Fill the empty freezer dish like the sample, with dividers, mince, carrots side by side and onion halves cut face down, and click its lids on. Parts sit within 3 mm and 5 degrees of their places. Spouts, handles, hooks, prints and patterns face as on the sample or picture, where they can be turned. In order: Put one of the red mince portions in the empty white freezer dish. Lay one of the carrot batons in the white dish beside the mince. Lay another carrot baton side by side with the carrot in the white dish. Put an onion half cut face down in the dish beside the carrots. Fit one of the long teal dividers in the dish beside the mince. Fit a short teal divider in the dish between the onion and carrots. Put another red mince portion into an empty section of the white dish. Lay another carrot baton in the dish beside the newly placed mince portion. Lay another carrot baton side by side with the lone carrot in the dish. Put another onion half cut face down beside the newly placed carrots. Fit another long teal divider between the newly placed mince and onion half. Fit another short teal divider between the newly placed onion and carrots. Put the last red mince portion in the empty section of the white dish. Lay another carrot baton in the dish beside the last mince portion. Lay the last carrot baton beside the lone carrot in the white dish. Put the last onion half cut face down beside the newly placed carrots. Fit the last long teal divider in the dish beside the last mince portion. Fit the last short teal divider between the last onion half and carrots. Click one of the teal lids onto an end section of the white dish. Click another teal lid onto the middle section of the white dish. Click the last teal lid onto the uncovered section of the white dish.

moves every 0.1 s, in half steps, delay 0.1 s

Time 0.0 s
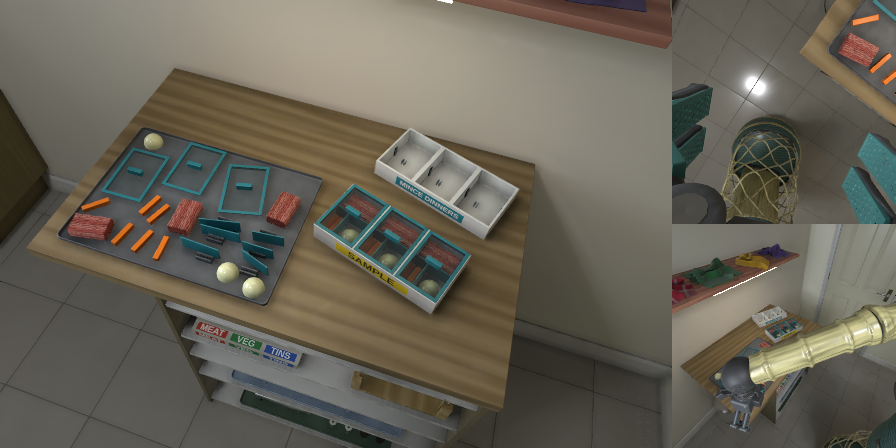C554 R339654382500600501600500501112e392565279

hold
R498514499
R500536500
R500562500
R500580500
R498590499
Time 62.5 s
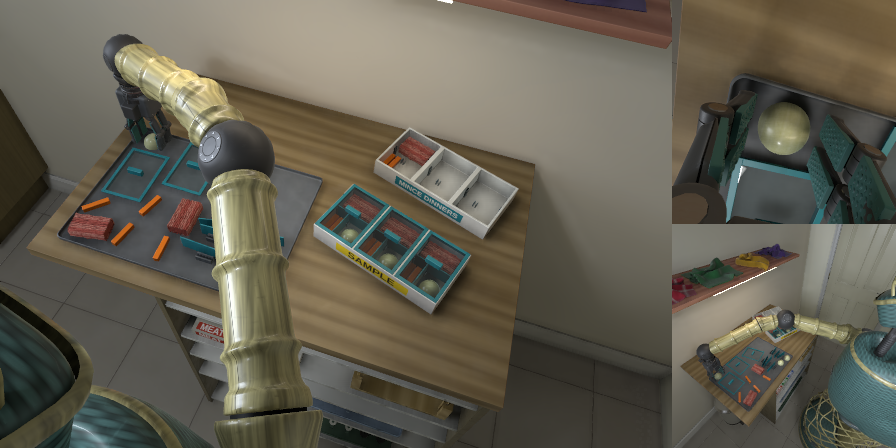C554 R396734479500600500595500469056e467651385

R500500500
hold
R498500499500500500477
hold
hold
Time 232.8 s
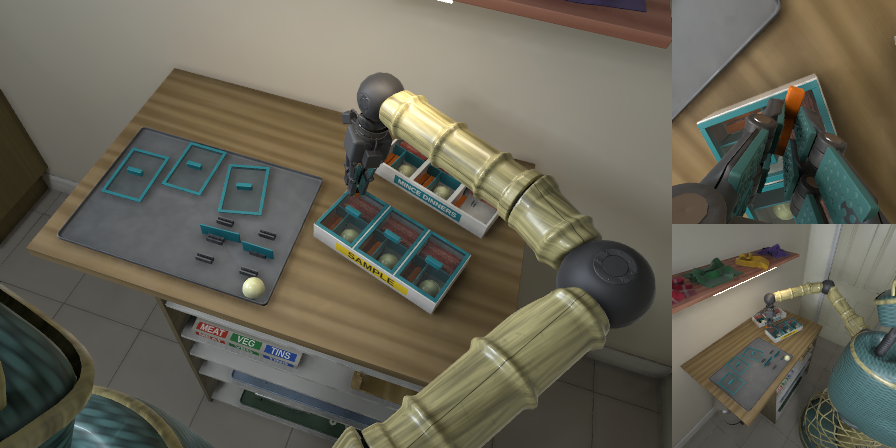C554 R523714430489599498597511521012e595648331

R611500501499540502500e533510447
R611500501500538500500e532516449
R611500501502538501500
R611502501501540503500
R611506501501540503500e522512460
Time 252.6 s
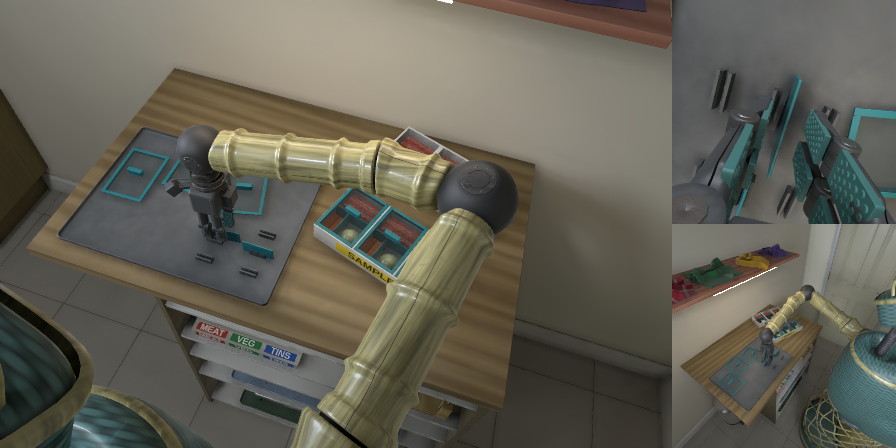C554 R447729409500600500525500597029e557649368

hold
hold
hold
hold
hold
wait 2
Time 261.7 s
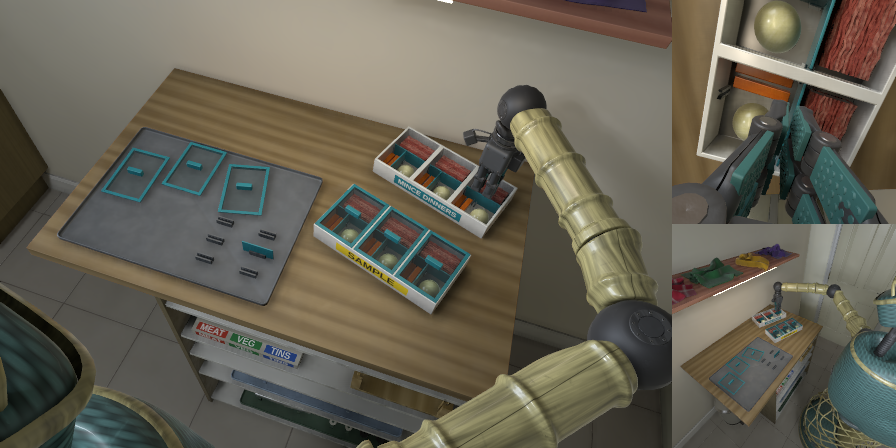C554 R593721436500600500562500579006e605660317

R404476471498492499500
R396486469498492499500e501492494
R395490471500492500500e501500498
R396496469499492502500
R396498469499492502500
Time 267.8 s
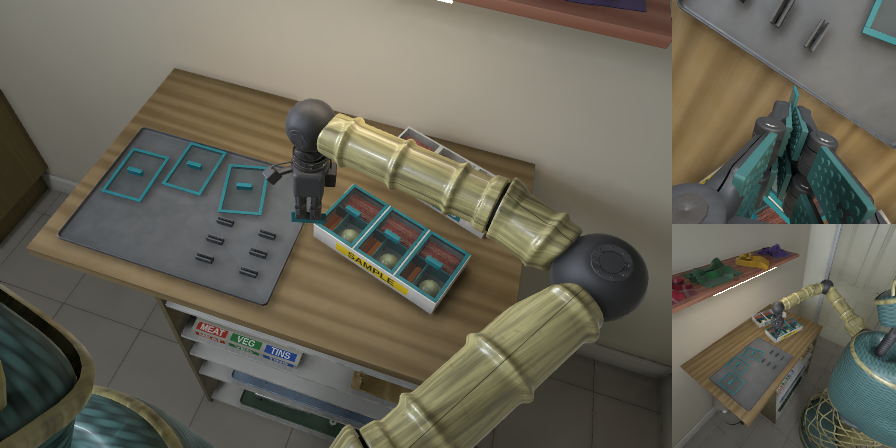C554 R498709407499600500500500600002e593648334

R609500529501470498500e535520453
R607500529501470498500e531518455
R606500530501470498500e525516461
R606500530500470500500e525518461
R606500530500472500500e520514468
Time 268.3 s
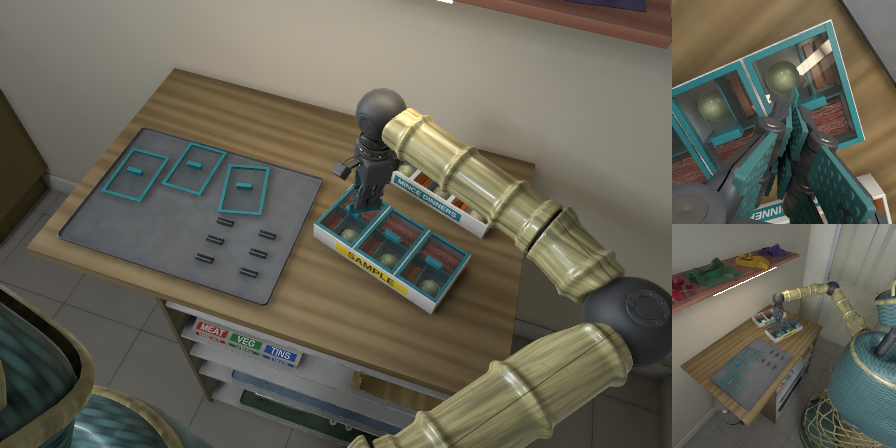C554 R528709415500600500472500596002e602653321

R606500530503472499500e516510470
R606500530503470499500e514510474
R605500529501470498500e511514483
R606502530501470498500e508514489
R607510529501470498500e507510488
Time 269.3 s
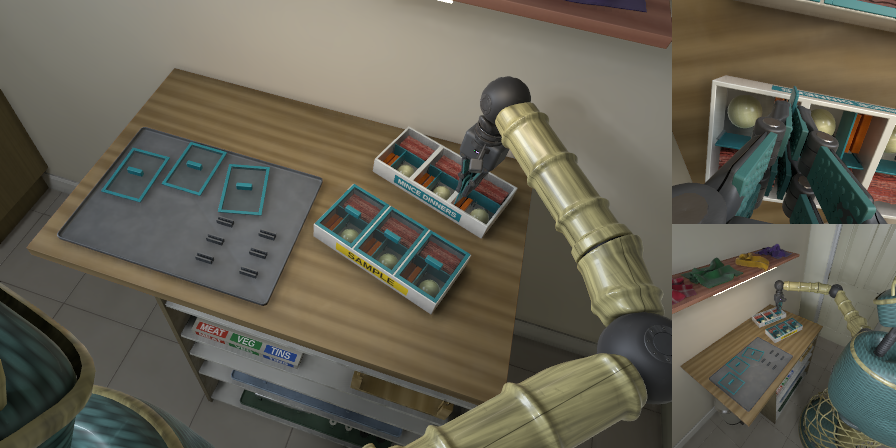C554 R584714430499600500426499567002e607660313

R517514507
hold
hold
hold
hold
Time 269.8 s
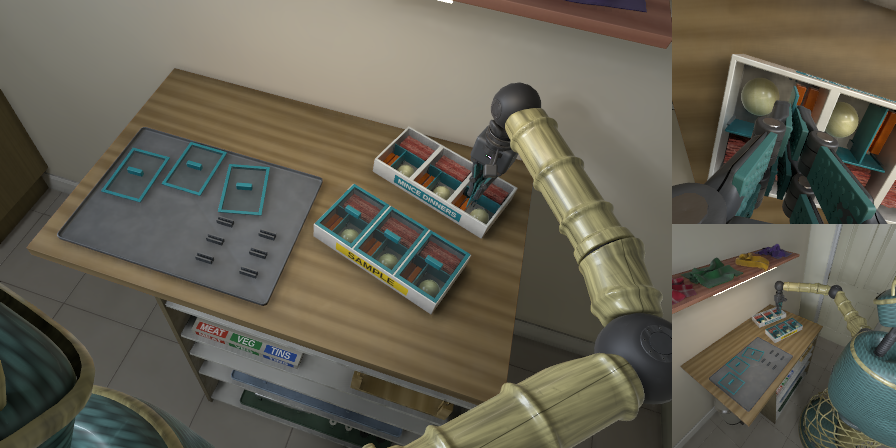C554 R589717432500600500421500562002e607661313

hold
hold
R496496500
hold
R497498501
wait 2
R498510499
R499518497
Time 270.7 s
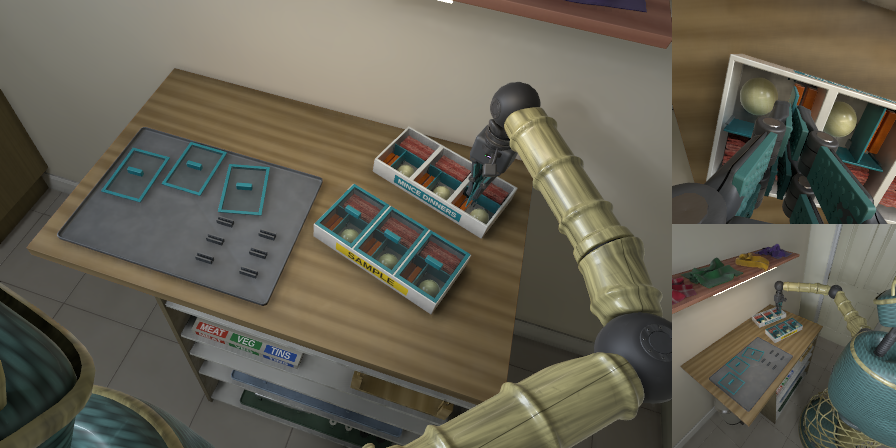C554 R589717432500600500422500562002e607661314

R499516497
R497510496
R497512496
R498516499
R500520500
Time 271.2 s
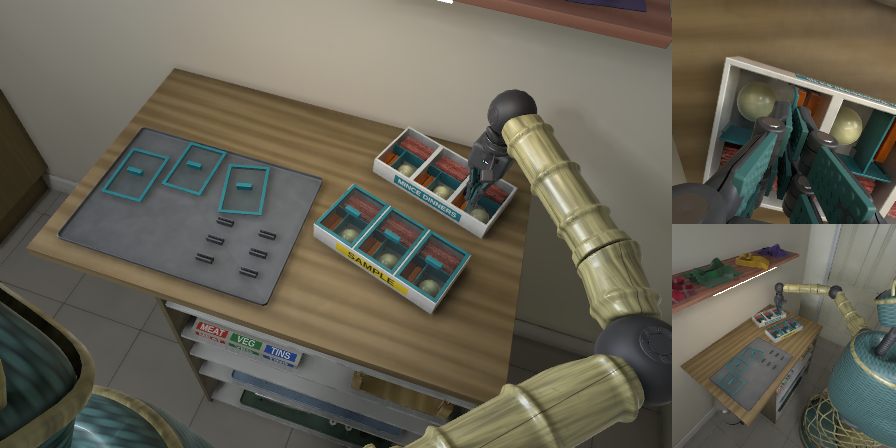C554 R588721431500600500422500562002e608662313

R500520500
R498512499
hold
R498500499
hold
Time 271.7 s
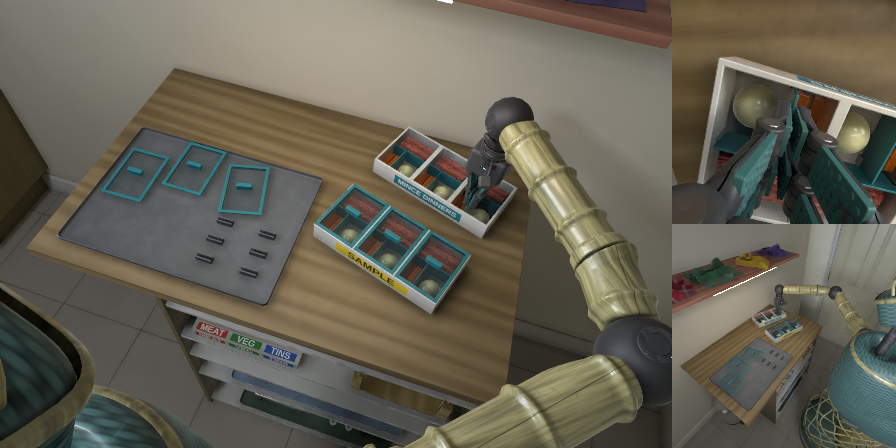C554 R589725432500600500422500562002e608663313

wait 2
R497508501
R497518501
R498524499e501514503
R498524499e502516501
R498518499
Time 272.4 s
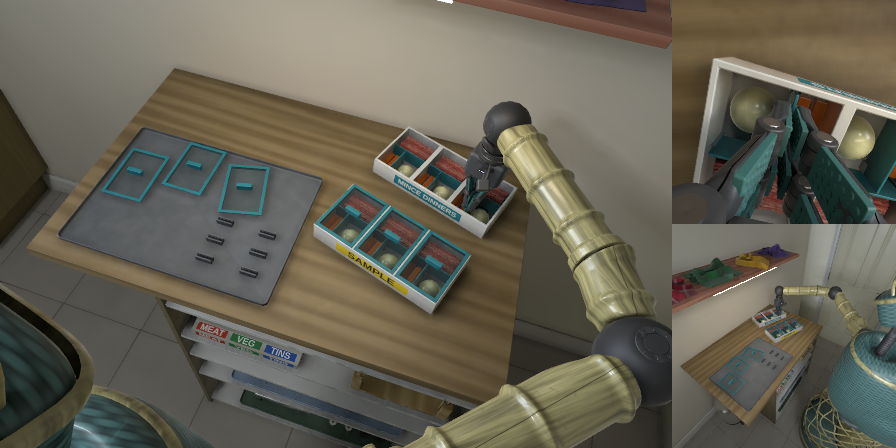C554 R589729432500600500422500562002e608665313

R500510500
R500512500
hold
hold
R500506500
R500502500
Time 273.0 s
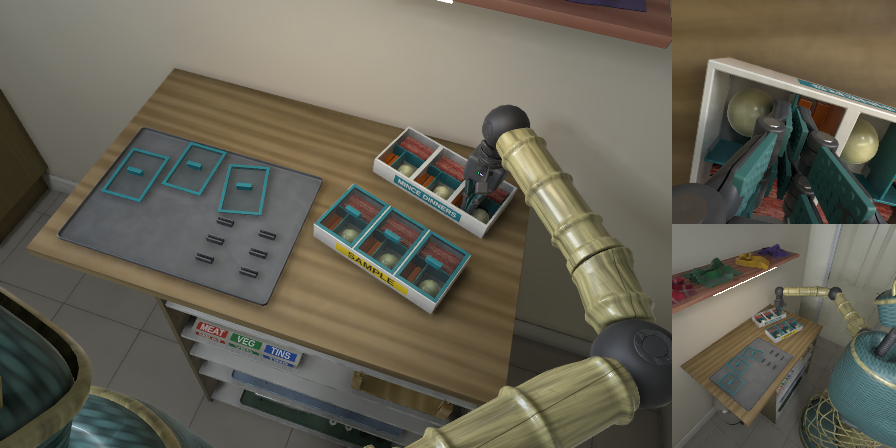C554 R588730431500600500422500562002e608666313

hold
R500500500500500500510
hold
hold
R498498499
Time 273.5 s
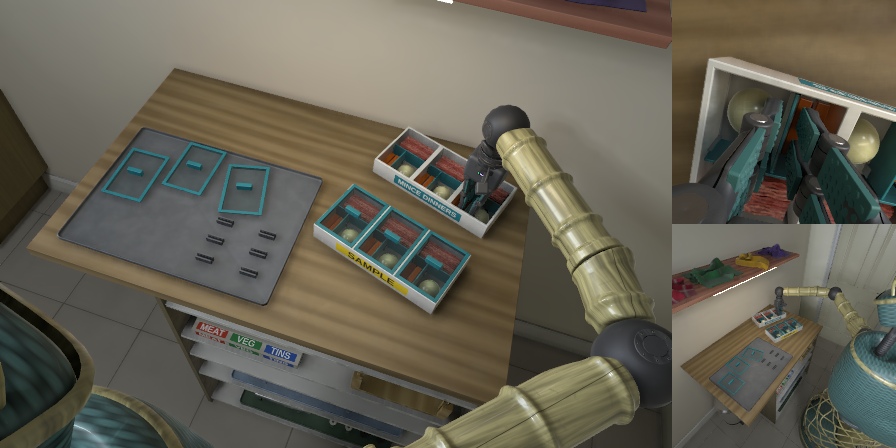C554 R589730432500600500422500562016e608666313

hold
R498498499500500500492
hold
hold
hold
hold
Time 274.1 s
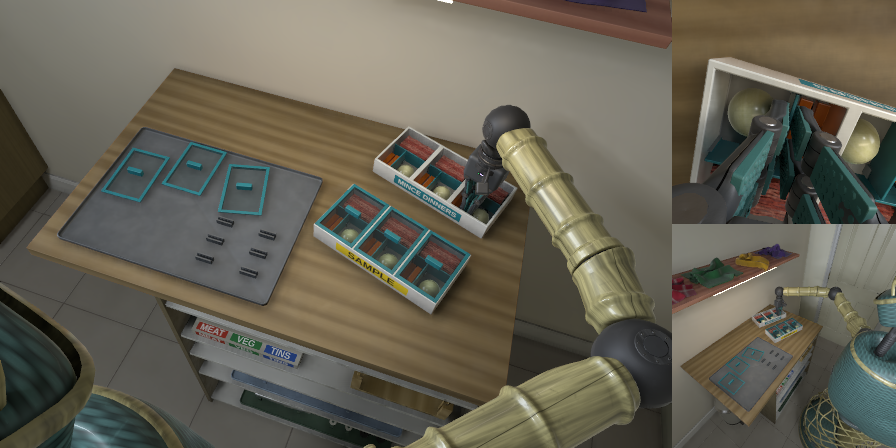C554 R589730431500600500422500562006e608666313

R497478501
R495458502
R474446502500504500500
R448448504498508499533e492482511
R421460507498514499500e487486525
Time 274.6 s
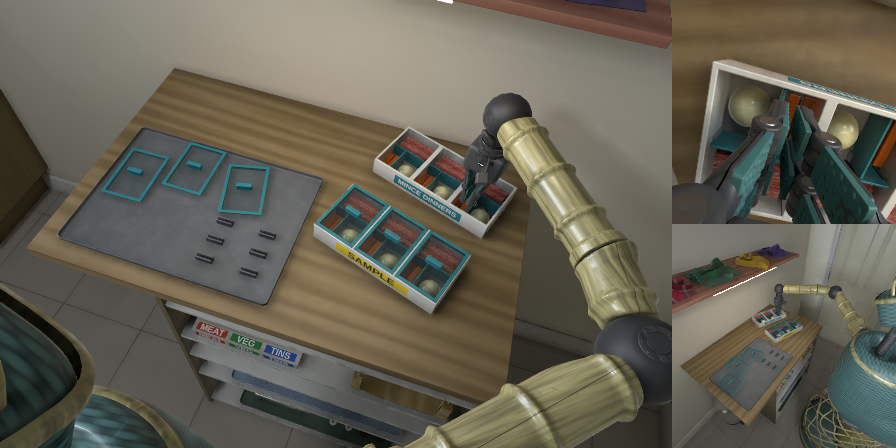C554 R585721432499600500423499564006e608663314

R401472510500518500500e484486530
R395484509500522500500e481486535
R392490510498522499500e477486538
R391494509498522499500e474488543
R391496509499522502500e474492543
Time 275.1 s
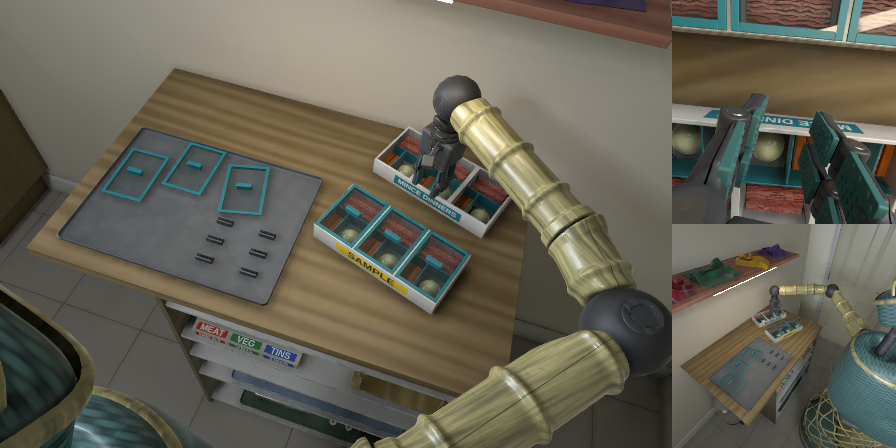C554 R559716434501600500436500576039e603659322

R392496510499522502500e472488544
R392500510500520500500e468488546
R394500511500520500500e464488549
R392500510500522500500e465492547
R395498509500522500500e462492550
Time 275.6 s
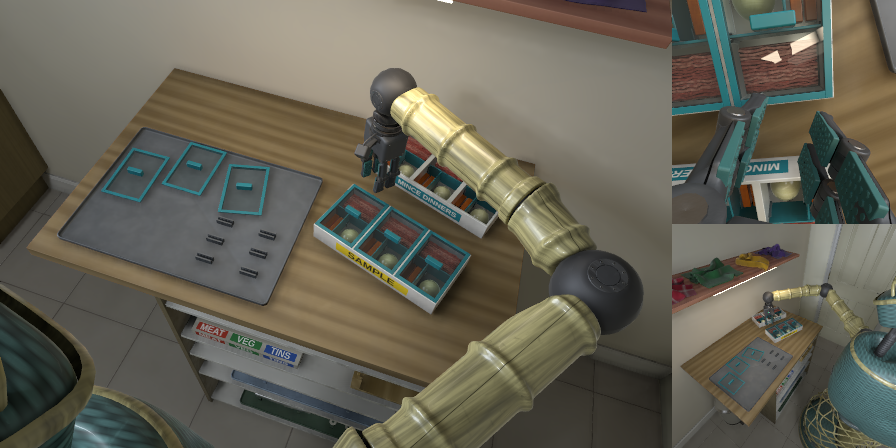C554 R530716437500600500452500588039e594656334

R395500509499520502500e456488551
R392500510499520502500e455488550
R393498508500522500500e452490551
R393498508500522500500e446488553
R392500510500522500500e442488553
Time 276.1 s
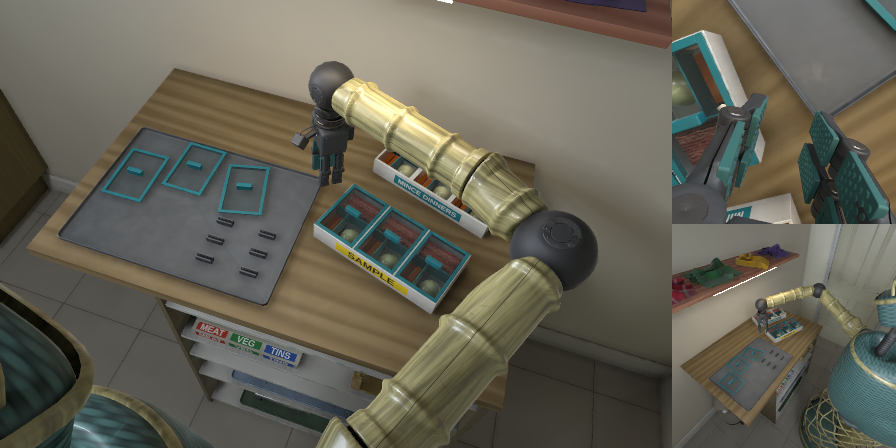C554 R502715439500600500471500596039e582653348

R392502510500522500500e440490552
R395504509500520500500e438494551
R395506509502520501500e434494551
R395512509502522501500e433496548
R407518509500522500500e439500542
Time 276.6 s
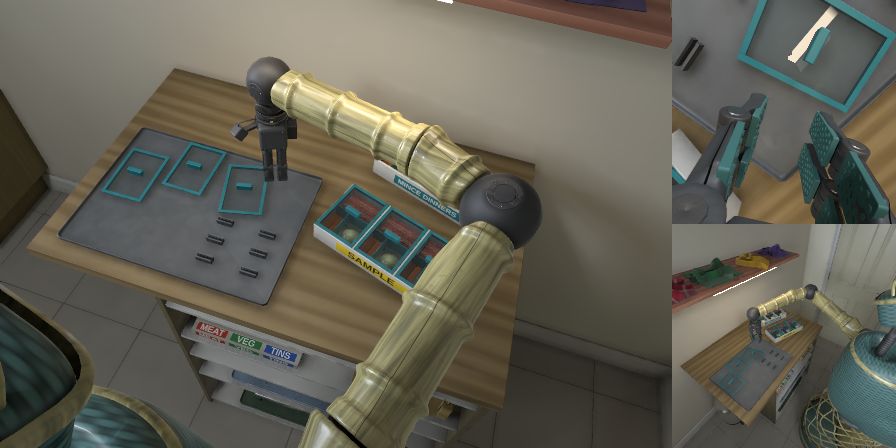C554 R473717442500600500491500600039e565650363

R421522507499520502500e443504538
R440524506499516502500e458508527
R460522503502510501500e472510519
R481514501
R493504501
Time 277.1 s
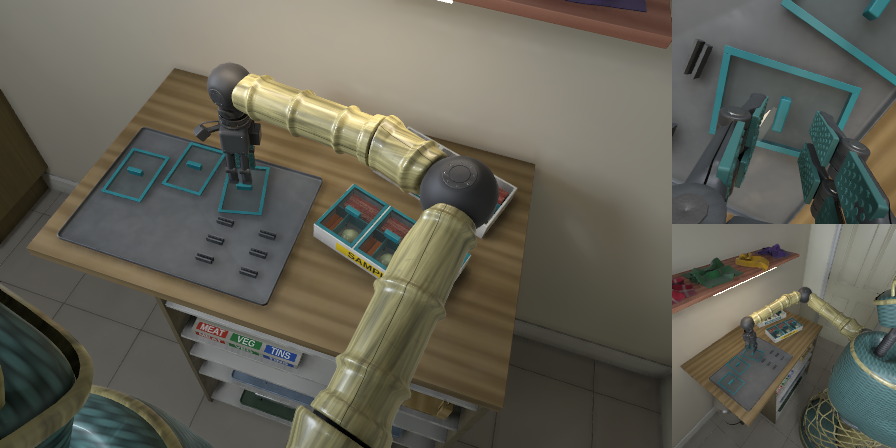C554 R456723444500600500505500600039e551651372

R498498499500500500500
hold
R503502499
R505516498
R506530494
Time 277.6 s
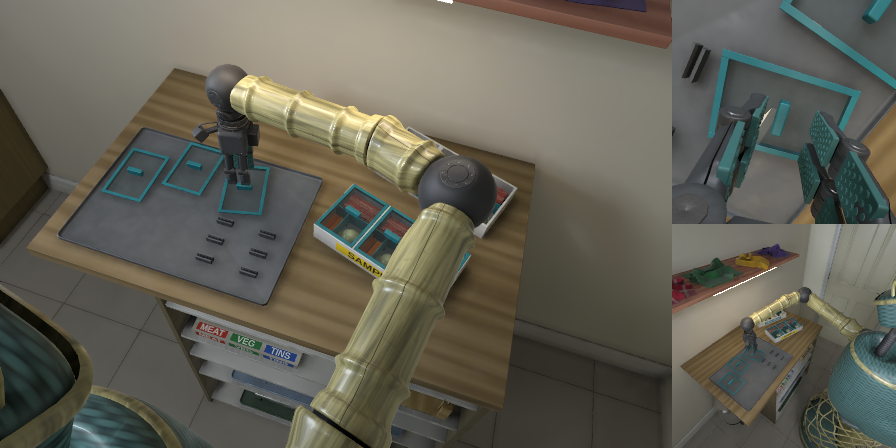C554 R456723444500600500505500600039e551651372

R503536495
R501534498e503522504
R500532500e503524504
R500528500
R498518499
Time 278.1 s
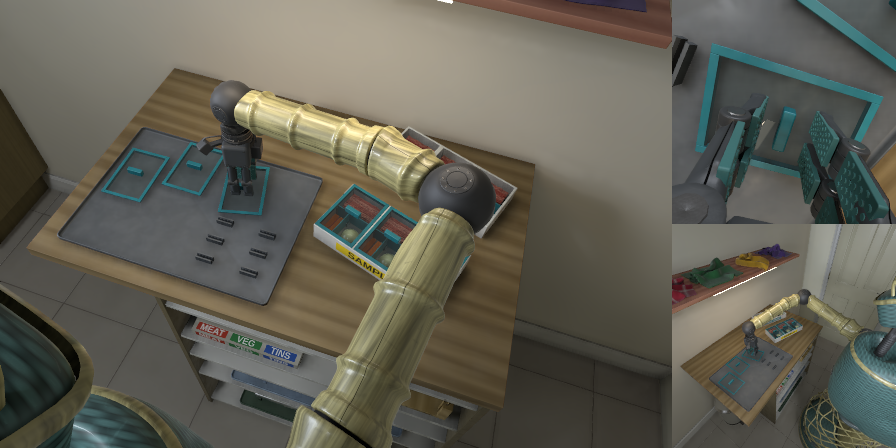C554 R457732443500600500505500600039e552656372

R498510499
hold
hold
R500500500500500500461
hold
hold
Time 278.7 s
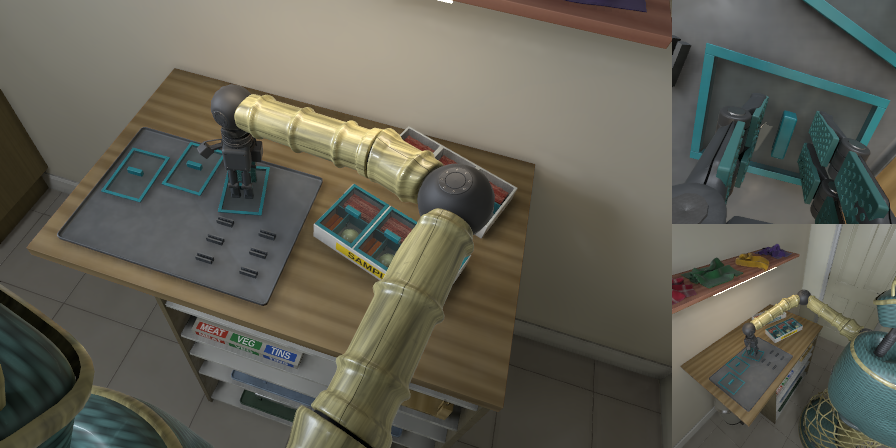C554 R457734443500600500505500600036e551657373

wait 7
R501502498
hold
hold
hold
R500480500
R503458499e503482495
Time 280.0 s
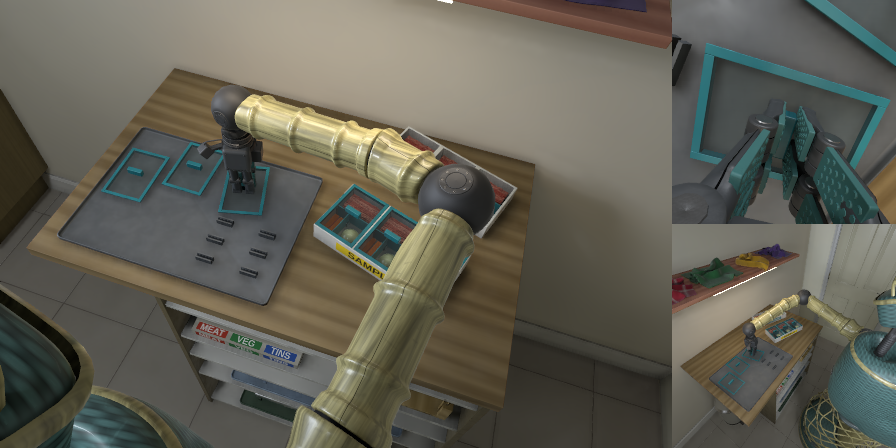C554 R457734443500600500505500600010e552656373

R514434499500502500500e515472485
R535426498500506500500e526468478
R564432499500510500500e543470466
R590450494498512499500e561478454
R603466494500514500500e569488449
